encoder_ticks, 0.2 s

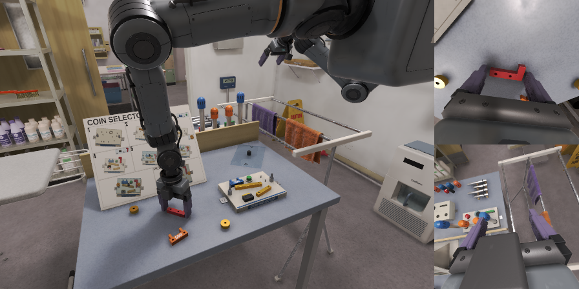R joints 36 5 -31 109 0 -99 32, 608 -71 419, 70 0 -72, 0 -100 0, 94. L joints 59 84 -119 97 -30 -9 -127, 224 538 20, 0 0 -100, -71 -70 0, 81. Torso joints 675. Base. Camera -359 627 547, 83 -35 -45, -39 -92 -2
2453,2108,1690,3286,2051,924,2408,94,2715,3002,695,3151,1704,1943,608,81,675,0,0,2048

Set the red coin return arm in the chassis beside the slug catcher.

2453,2108,1690,3286,2051,924,2408,94,2709,2994,693,3144,1712,1945,610,48,675,0,0,2048
